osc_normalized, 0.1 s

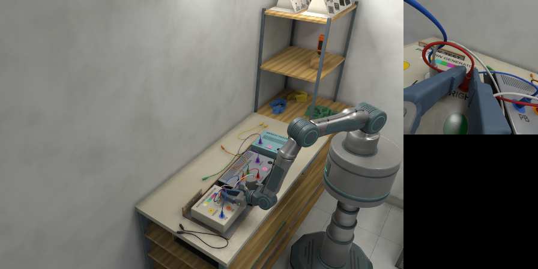R 666 318 91, 92 -28 -27, -29 -96 3, 11. Base. Camera 360 1610 1325, 26 -79 -55, -95 -30 -2

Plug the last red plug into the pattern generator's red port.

[0.000, 0.000, 0.000, 0.000, 0.000, 0.000, 0.85, 0.000, 0.000, 0.000]
